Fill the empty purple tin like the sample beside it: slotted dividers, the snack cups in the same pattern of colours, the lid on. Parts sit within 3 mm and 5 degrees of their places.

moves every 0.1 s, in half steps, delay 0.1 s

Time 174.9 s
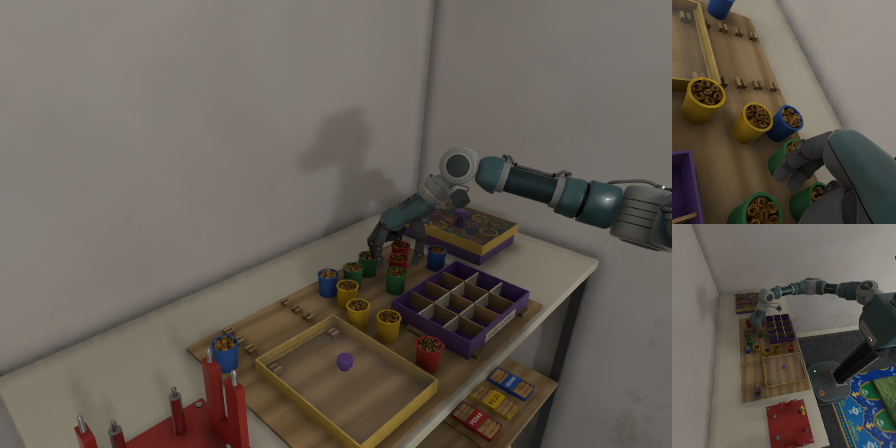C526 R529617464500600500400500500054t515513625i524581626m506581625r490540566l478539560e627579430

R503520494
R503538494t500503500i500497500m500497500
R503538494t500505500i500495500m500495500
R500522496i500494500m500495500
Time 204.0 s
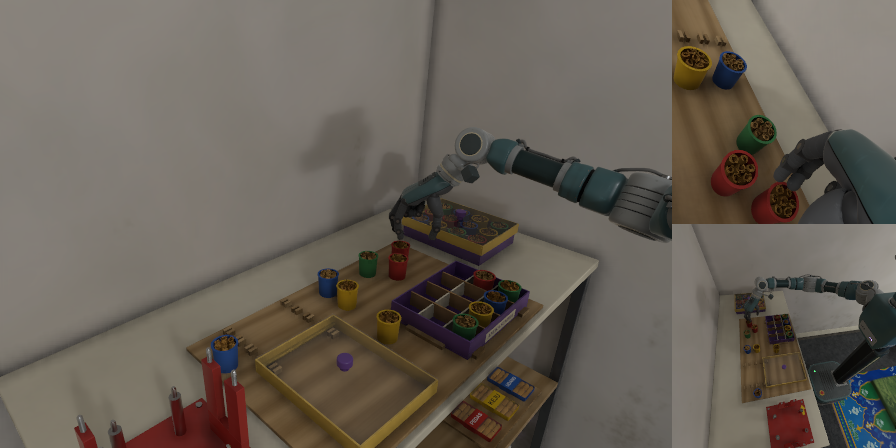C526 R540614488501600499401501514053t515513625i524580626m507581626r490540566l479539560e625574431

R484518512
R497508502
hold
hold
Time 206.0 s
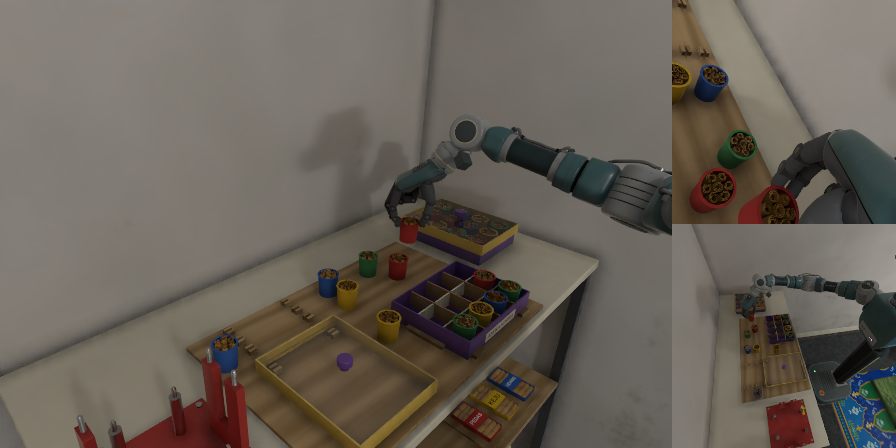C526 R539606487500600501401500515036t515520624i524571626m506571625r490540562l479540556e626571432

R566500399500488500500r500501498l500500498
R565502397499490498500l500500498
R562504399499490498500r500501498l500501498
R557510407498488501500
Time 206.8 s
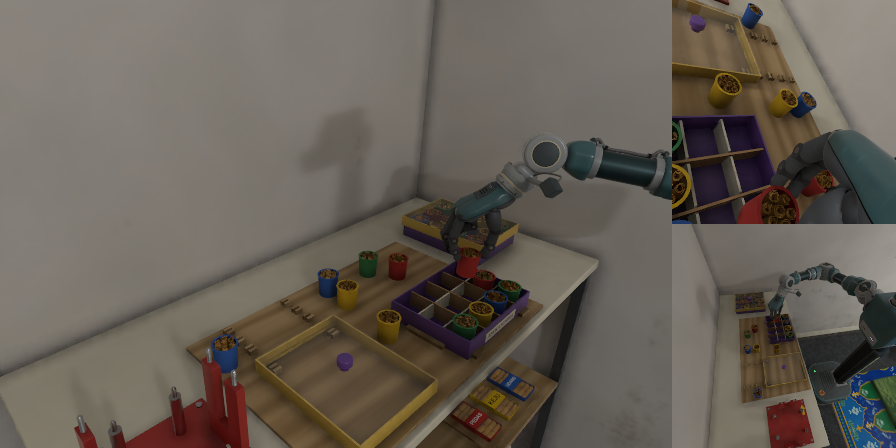C526 R563608452500600501400500501036t515520624i524571625m506571625r490541558l478541552e663565422

R504530491
hold
hold
hold
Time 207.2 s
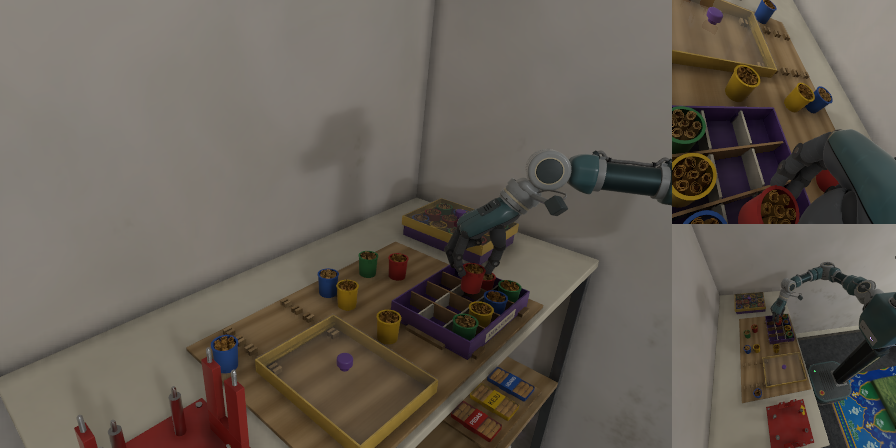C526 R564614450500600500400500500036t515520624i524571625m506571625r490542557l478541552e665565421

R496518498499500498500
R494538497498500497500
R495548496498500497500
R500540496501500497500t500506499i499496499
R502526496t500502500i500499500m500499500
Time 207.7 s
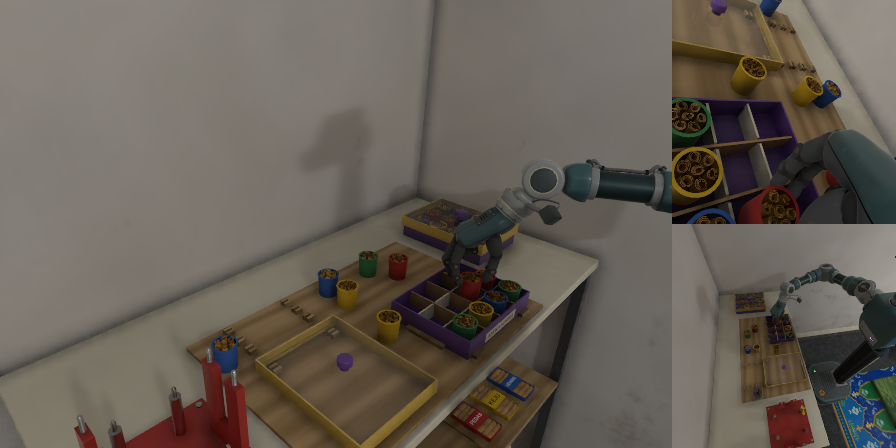C526 R563620450502600499400502500036t515520624i524571625m506571625r490542557l478541552e663568422

R501512497t500499500i500501500m500501500
Rt500499500i500502500m500502500
Rt500498500i500502500m500502500
Rt500498500i500503500m500503500
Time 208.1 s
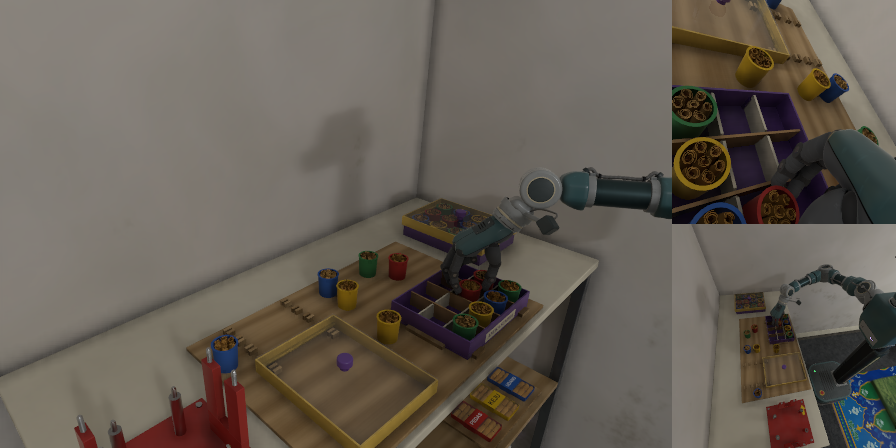C526 R564624450502600499400502500040t515519624i524573626m506573625r490542557l478541552e663569421

R500500496t500495500i500507500m500506500r500500501l500499501
Ri500507500m500507500r500500502l500499504
Rr500499506
R496480498l500500503
R487458498r500500504
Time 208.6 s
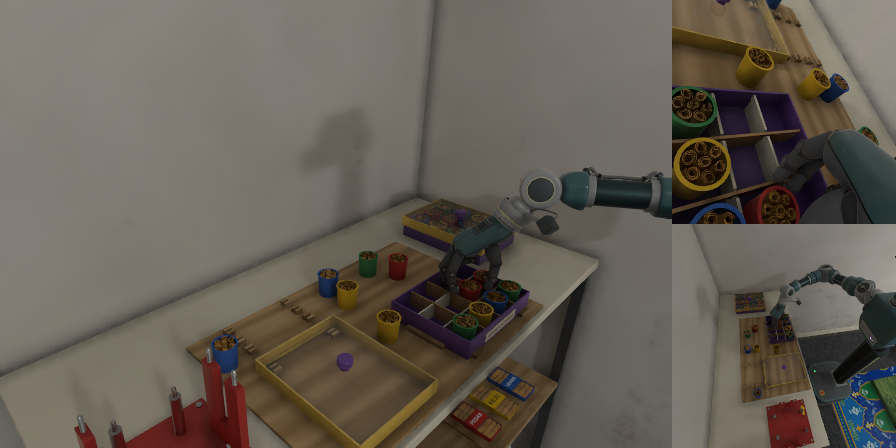C526 R564624450502600499400502500051t514514624i524580626m506580625r490541560l478540555e663569421

R463448501t501499500r500500502l500500502e464504518
R438456504r500500502
R408472509498500501500
R391488512r500500502
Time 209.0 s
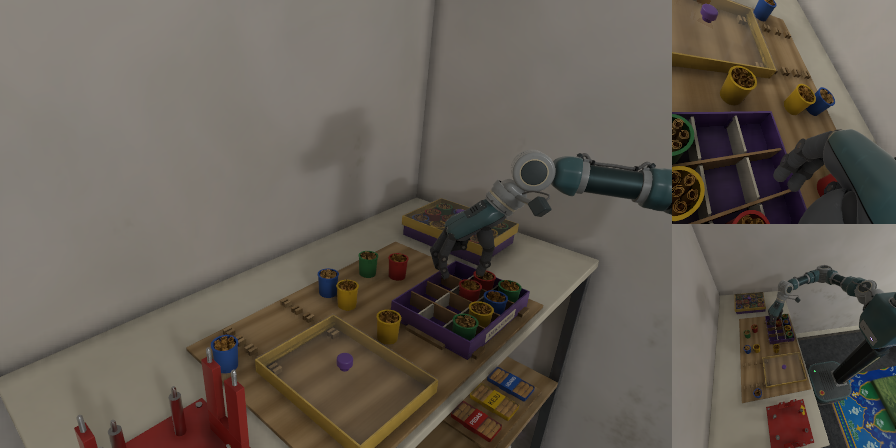C526 R557614451502600500400502500052t515513624i524580626m506581625r490541564l478540558e657569424

R385498514501500502500r500499501
R385500514l501499501
R385500514
R385500514
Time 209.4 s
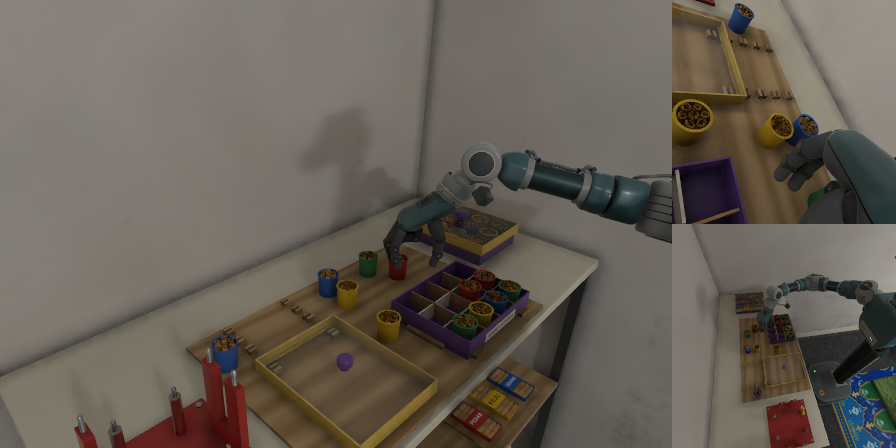C526 R534613455502600499400502500053t515513624i524580626m506581625r490540566l478540558e634577429

R385502514501500502500l501499501
R387502513
R399504510502502503500
R419508508
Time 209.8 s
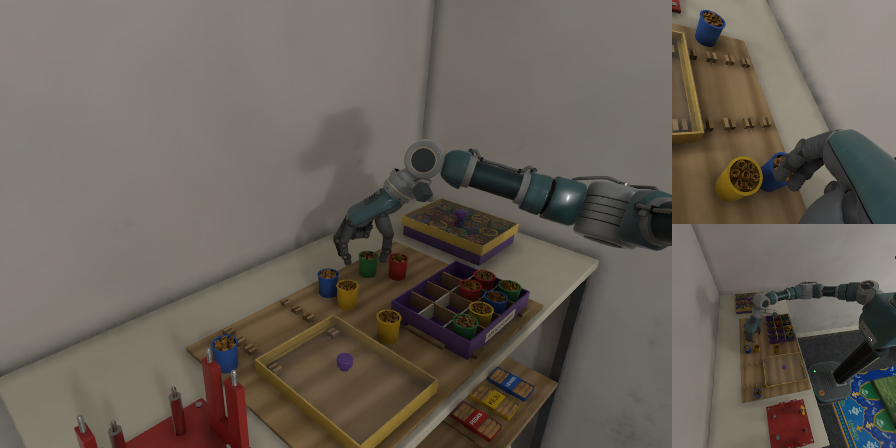C526 R509613458501600499400501499053t515513624i524580626m506581625r490540566l479539560e608577429

R443520505
R463526503
R481522499
hold
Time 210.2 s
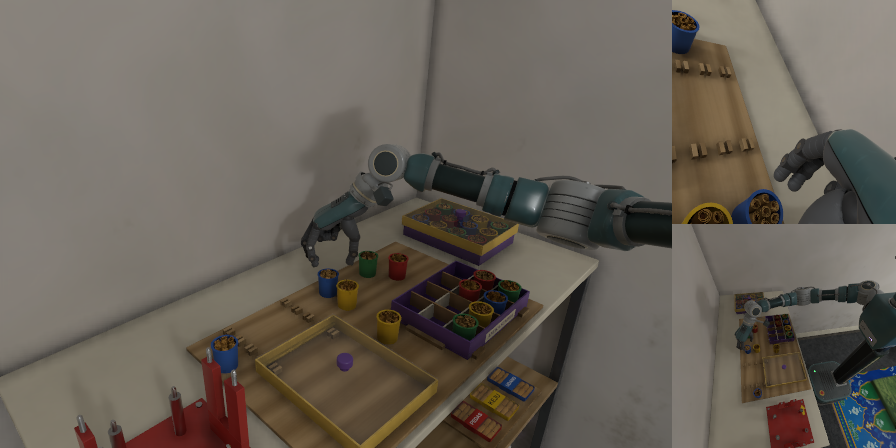C526 R495616460500600499400500500053t515513624i524580626m506581625r490540566l479539560e594576426

hold
hold
R502518496
R502536496t500503500i500497500m500497500
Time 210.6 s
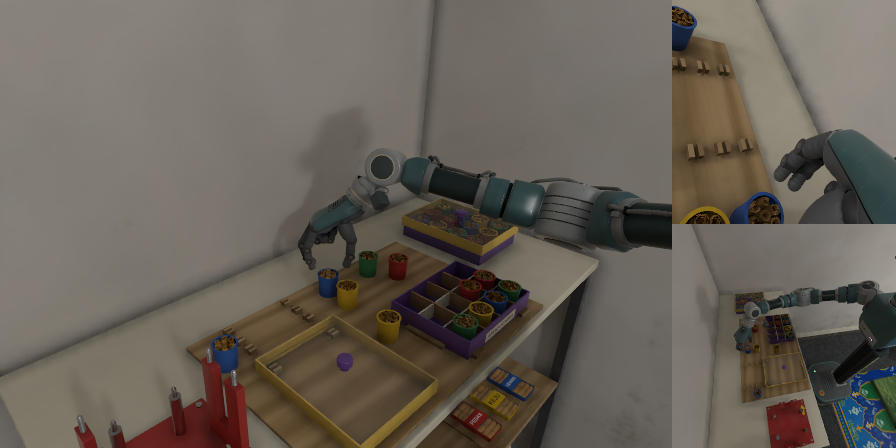C526 R495617460500600500400500500053t515513624i524580626m506581625r490540566l479539560e593577425

R501536495t500505500i500495500m500495500e487502494
R501522495i500495500
Rt500504500i500495500m500495500
Rt500504500i500494500m500495500
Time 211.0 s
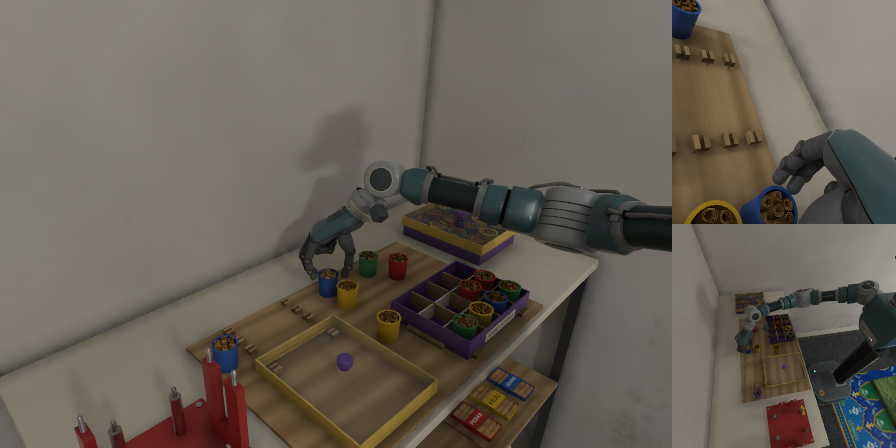C526 R494623461500600500400500500045t515517624i524576626m506576625r490540566l479539560e593578425

Ri500494500m500495500
R501496495t500504500i500494500m500495500
R501480495t500499500i500499500m500495500
R502458496t500503499i499498499m500499499
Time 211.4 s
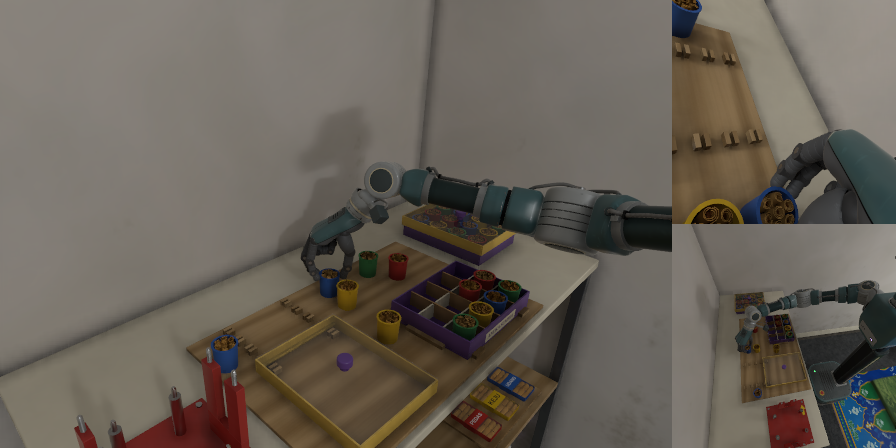C526 R495623460500600500400500500037t515519624i524571626m506571626r490540566l479539560e593578425

R506436494t500508499i499496499m500498499r500501498l500501498
R514424492t500509499m500499499r500500497l501500497
R537426483m500498499
R562442475m500497499r500500497l501500497
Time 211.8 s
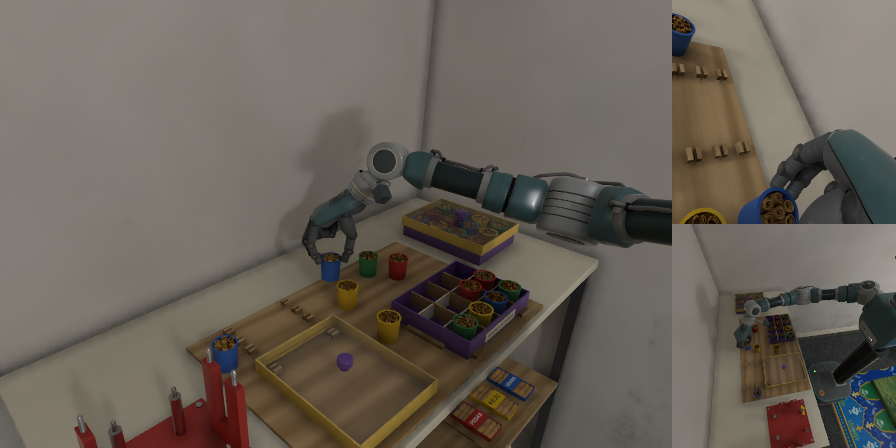C526 R496612460500600500400500500036t515520624i524570625m506571625r490540564l479539558e595574427

R590466468i499495499r500500497
R605488462l500500498
R612500458t501507499r500500497l500500498e615506507
R612502458e617496501
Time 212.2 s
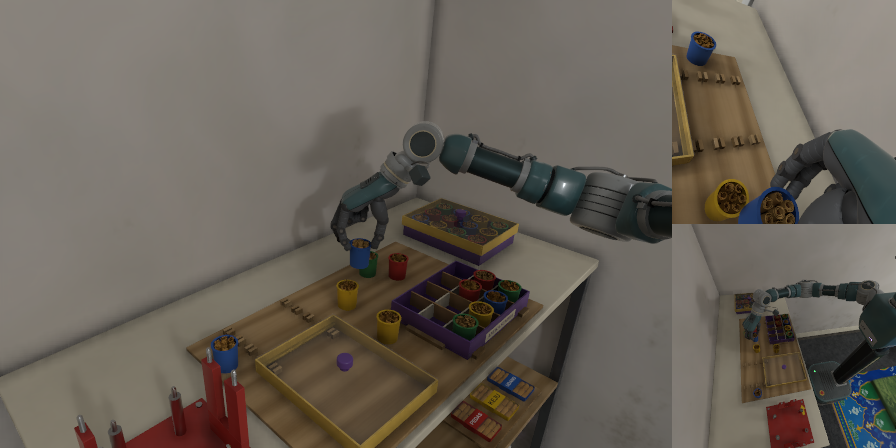C526 R512604455500600500400500500036t515520624i524570625m506571625r490540561l479539555e613575431

R612502458
R612504458500498500500r500501499l500501499
R605506462
R594512463
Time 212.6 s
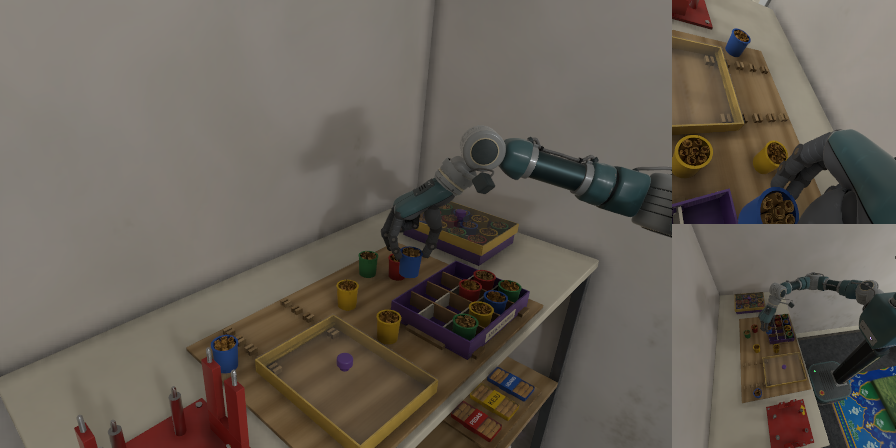C526 R536604447500600500400500500036t515520624i524570625m506571625r490540559l479540553e639573430

R575522470499500498500r500501499l500501499
R558534476
R535542484
R518544492r499501499
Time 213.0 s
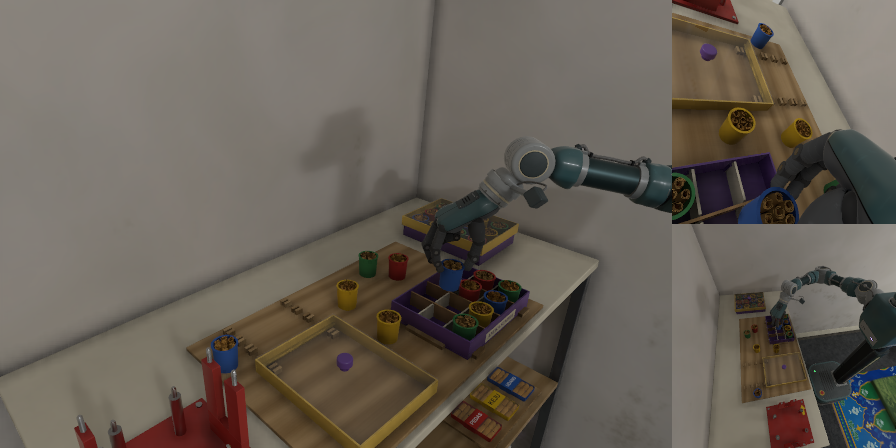C526 R552608441500600500400500500036t515520624i524570625m506571625r490541558l478541552e656569425

R506530494
hold
hold
hold
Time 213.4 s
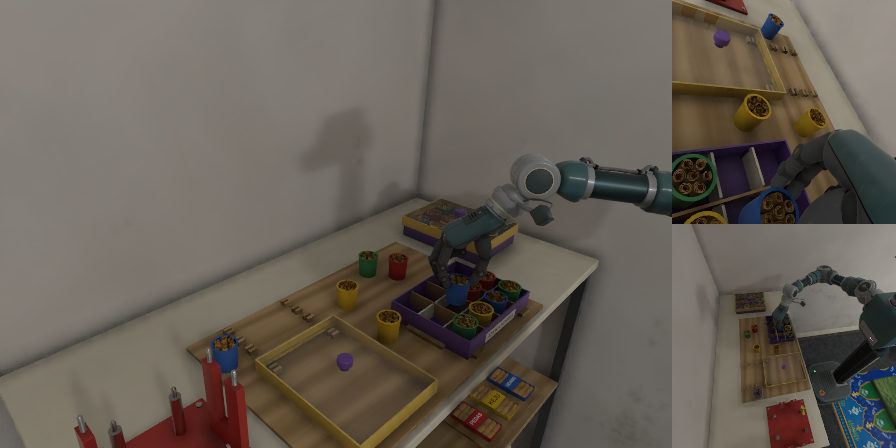C526 R555614440500600500400500500036t515520624i524570625m506571625r490542557l478541552e659569423

R496518498498500497500
R494536497497500495500
R495546496
R498540497499500498500t500505499i500497499m500498499
R501526495t500502500i500499500m500499500
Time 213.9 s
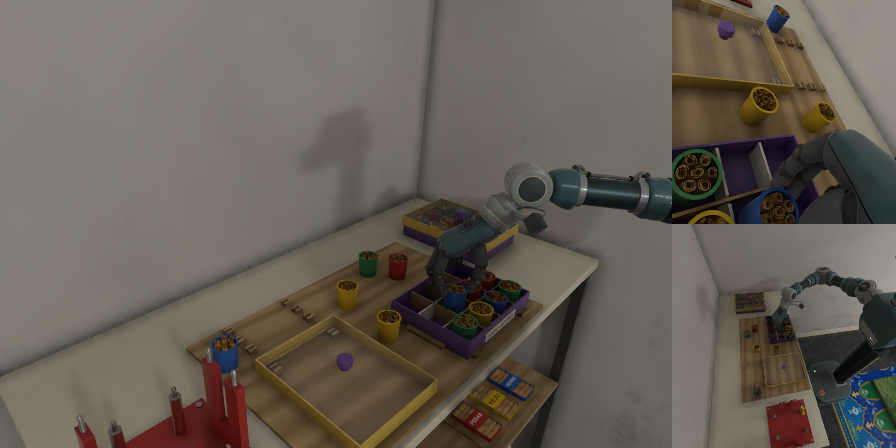C526 R554620441502600498400502500036t515520624i524570625m506571625r490542557l478541552e657572424

R500512496t500499500i500501500m500501500
Rt500499500i500502500m500502500
Rt500498500i500502500m500502500
Rt500498500i500503500m500503500
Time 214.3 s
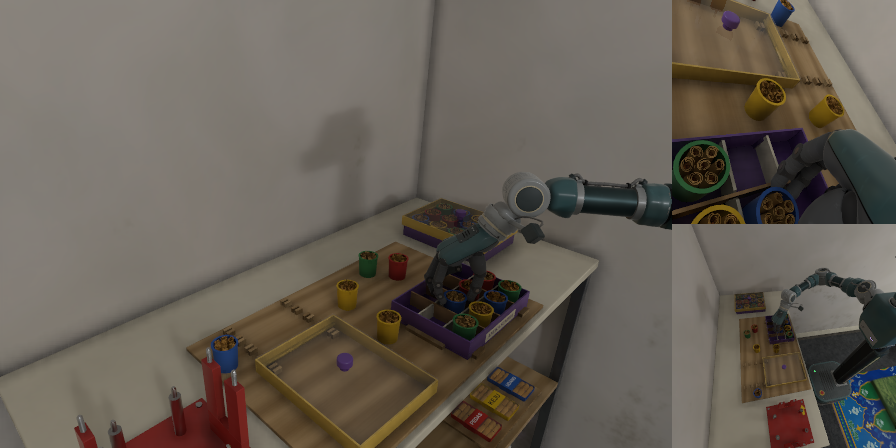C526 R554623441502600498400502500039t515518624i524572625m506572625r490542557l478541552e657573423

Rt500495500i500507500m500506500r500500501l500500501
Ri500508500m500507500r500498503
Rr500499506l501497503
R497484495l501498504
R491462492i500501500r500500504l500499503
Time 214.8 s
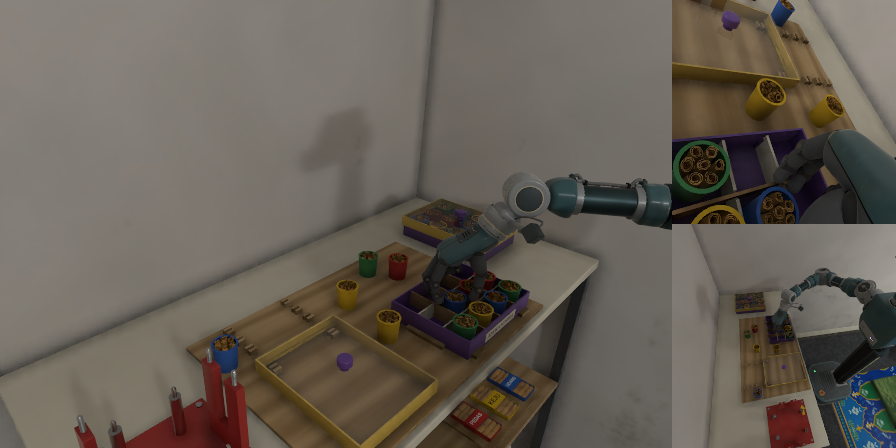C526 R554623440502600498400502500051t515514624i524580625m506579625r490540560l478540553e657573423

R467454480501500502500m500501500l500500502
R439464466r500500502l500500502
R415480457501500502500r500500502
R403492452l501500502e410528520
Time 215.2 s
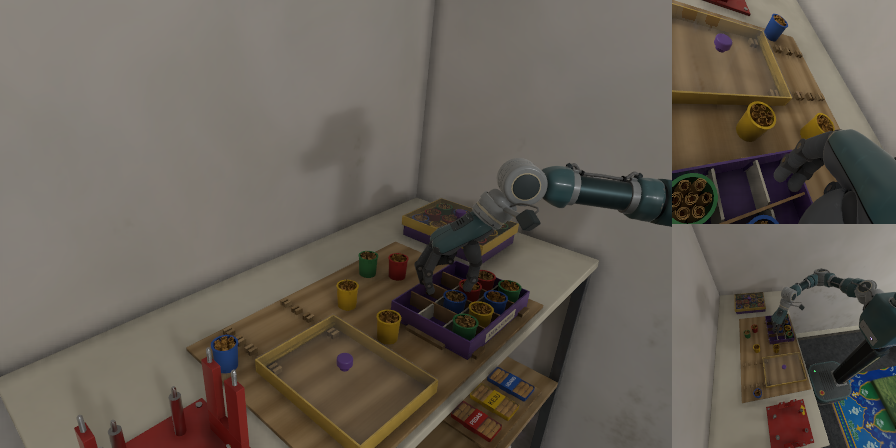C526 R548616437502600498400502500053t515513624i524580625m506581625r490540564l478539557e652574425

R406502450503500501500l501500502
R416504454504502502500
R435512464
R455518475501500502500
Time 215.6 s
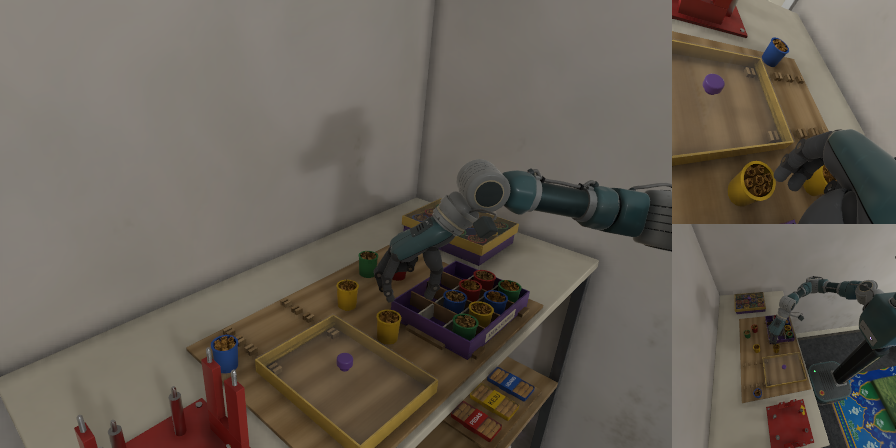C526 R529615428501600500400501500053t515513624i524580625m506581625r490540566l479539559e634580428

R477518484
hold
R500502496
hold
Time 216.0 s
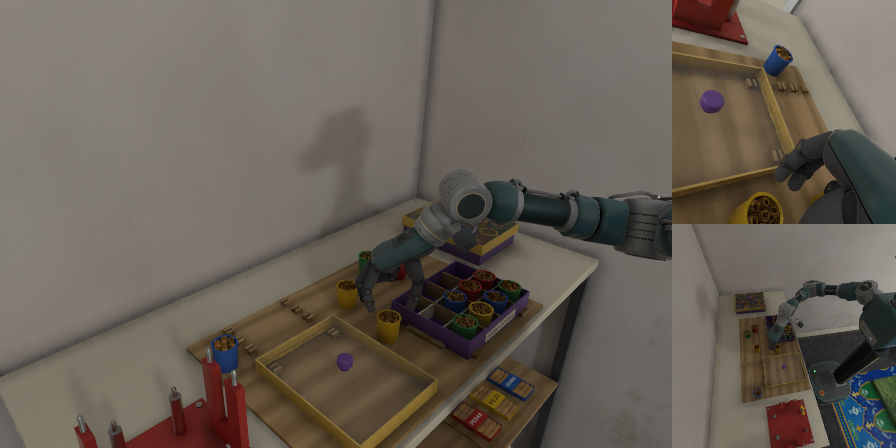C526 R522618425500600500400500500053t515513624i524580625m506581625r490540566l479539560e628583428

hold
R500514496
R501534497t500501500i500499500m500499500
R501538497t500505500i500495500m500495500
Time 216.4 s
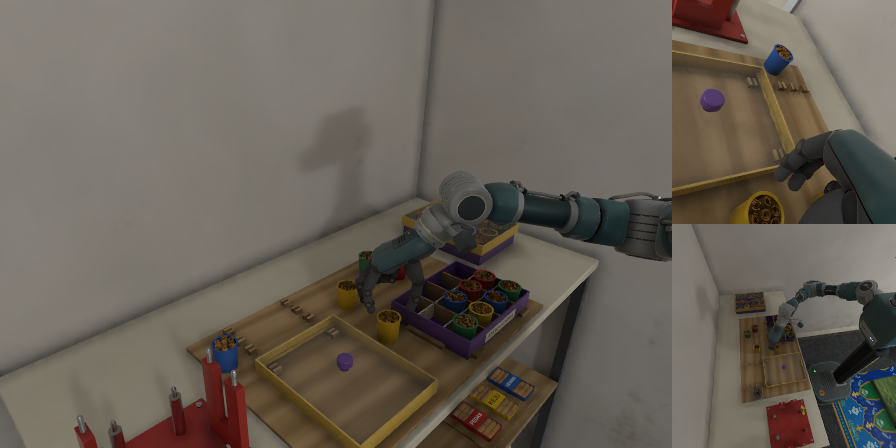C526 R522619425500600500400500500053t515513624i524580625m506581625r490540566l479539560e628583428

R501526497
R500514496t500505500i500495500m500495500
Rt500504500i500495500m500495500
Rt500504500i500495500m500495500
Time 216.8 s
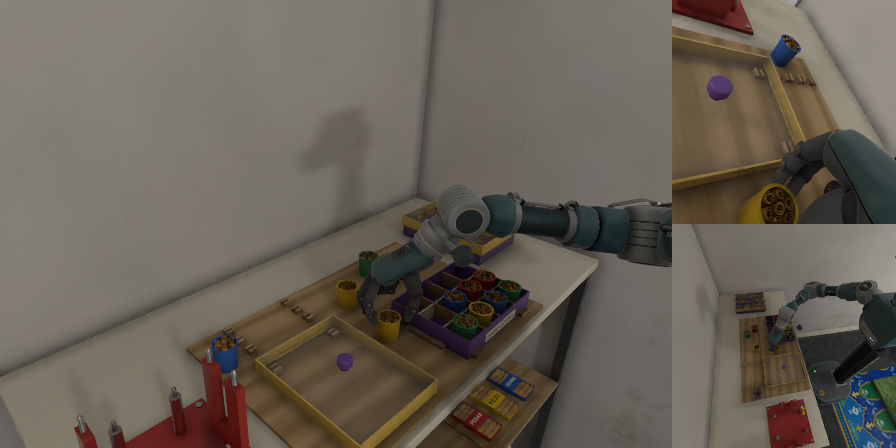C526 R522624425500600500400500500042t515518624i524575625m506575625r490540566l479539560e628585427

Rt500504500i500495500m500495500
R500484496t500499500i500497500m500495500
R500462496t500504499m500499499
R503436498t501508498i499497499m500499499r500500497l500500498
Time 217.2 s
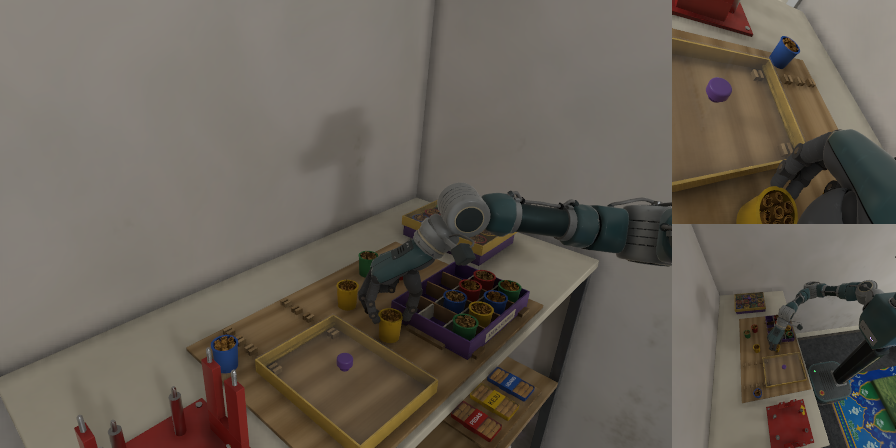C526 R522622425500600500400500500038t515518625i524571626m506571626r490540566l479539560e628585427

R512422500t501510498i499498499l501500497
R541430506i499496499m500497499
R578452515t500507499m500496499r500500497l501501497
R597486520
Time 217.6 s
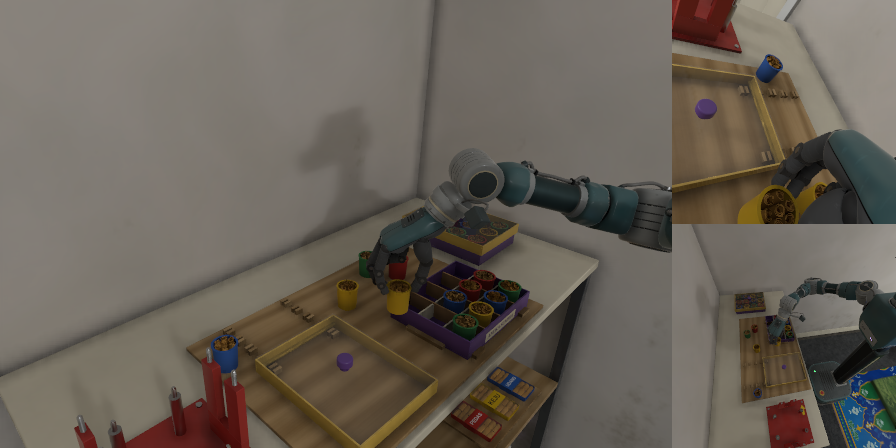C526 R528608427500600500400500500036t515521624i524572625m506572625r490540563l479539557e630579429

R593510520r500500497l500500498
R565532513r500500497l500500498
R535544505
R512538500
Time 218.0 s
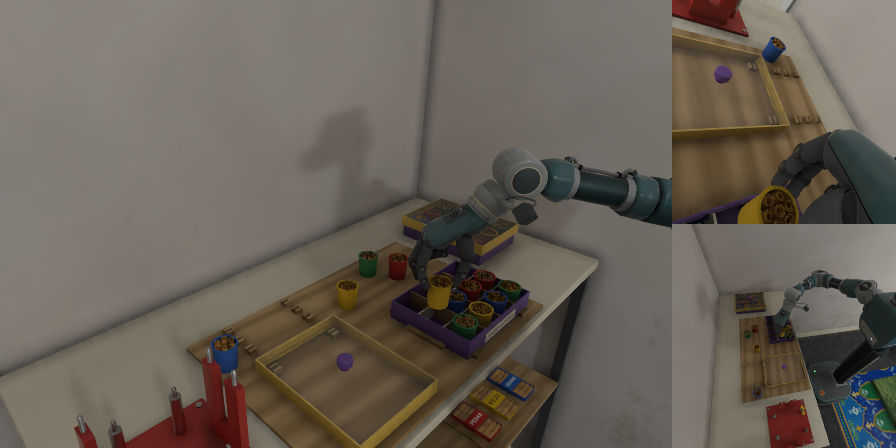C526 R545611431500600500400500500036t515521624i523571625m506572625r490540560l479540554e649574426

Rr500501499l500501499
R501504497
hold
Rr500501499l500501499
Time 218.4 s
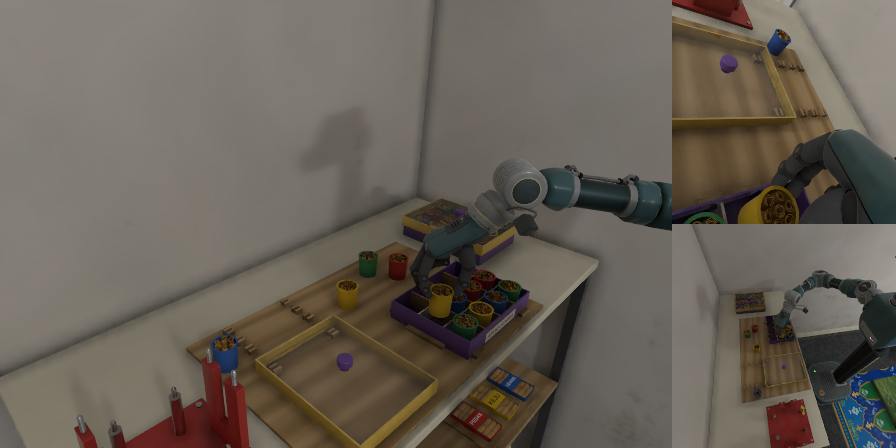C526 R545614431500600500400500500036t515521624i523571625m506572625r490541558l478541553e651574425

hold
R500506496
R498522497e500500500
R497538495498500501500
R498544497
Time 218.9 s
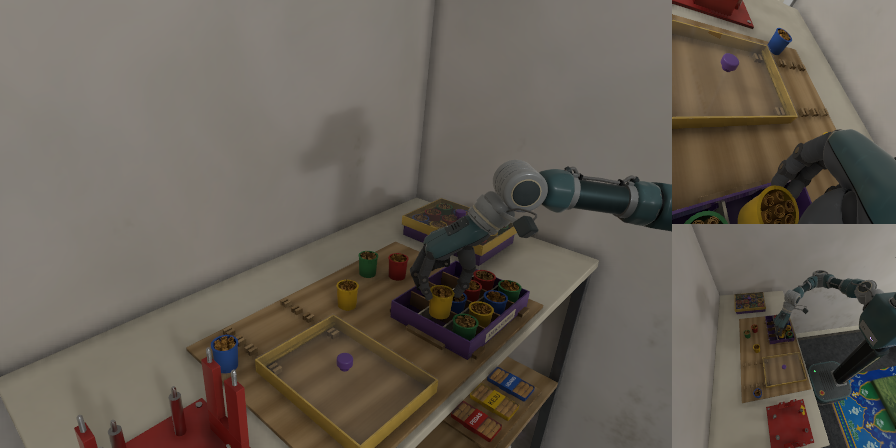C526 R545616431500600500400500500036t515521624i523571625m506572625r490542558l478541552e651575425

R498540497t500505500i500497500m500498500
R500526496t500501500i500499500m500499500
R500512496t500499500i500501500m500501500
Rt500499500i500502500m500502500
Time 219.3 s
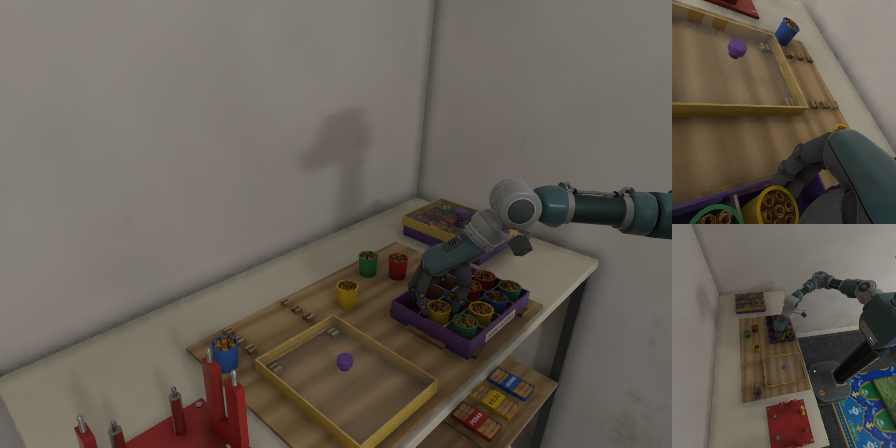C526 R545623431499600499400499500037t515520624i524571626m506572625r490542558l478541552e651577425

Rt500498500i500503500m500502500
Rt500498500i500503500m500503500
Rt500494500i500508500m500506500r500500502l500500502
Rt500495500i500509500m500506500r500498503l500499504
R500500496i500508499r500499506
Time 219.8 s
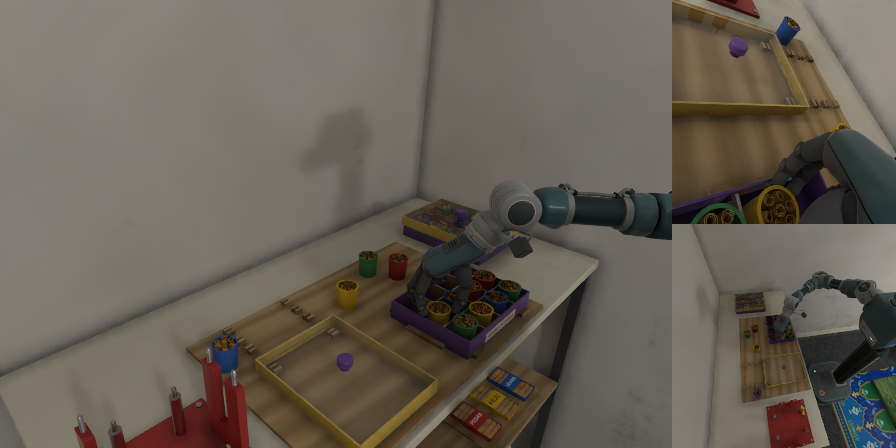C526 R545623431499600499400499500044t514517624i524576626m506576625r490542558l478541552e651577424

R495480496i500503500l501498504
R489454493i500499500m500501500r500500504
R467444487l501499503
R441452479r500500502
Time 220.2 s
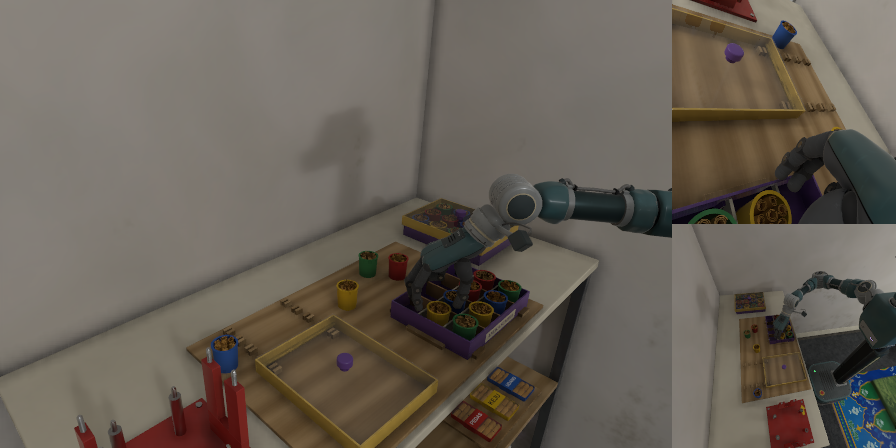C526 R544619431499600499400499500053t514513624i524582625m506580625r490540564l479539557e650576425

R412470472
R394488469l500500501
R387498464
R384500464
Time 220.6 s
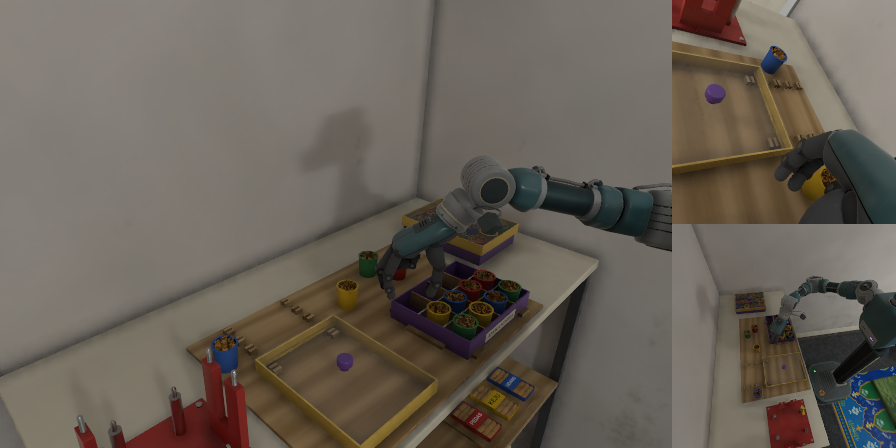C526 R528612427500600499400500500053t514513624i524581625m506581625r490540566l479539559e633580428

R386500463
R387500464e387500489
R385500465e389492484
R385500465
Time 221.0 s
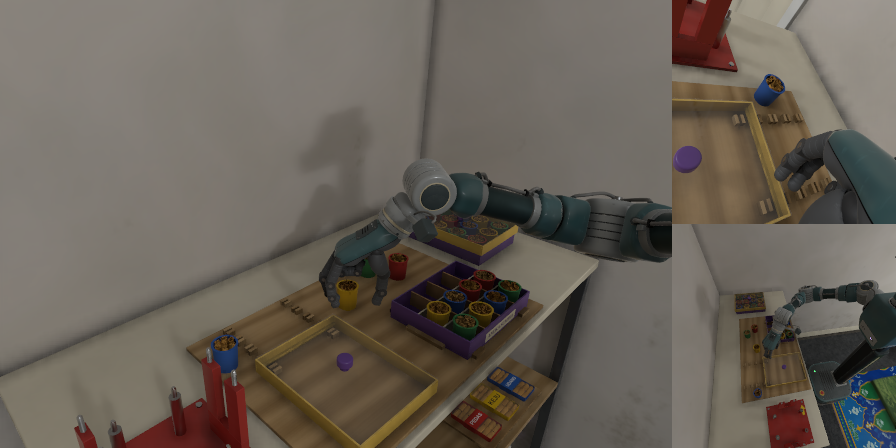C526 R504612420500600499400500500053t514513624i524581625m506581625r490540566l479539560e608583427

R385502465
R385500465
R387500464
R389504465
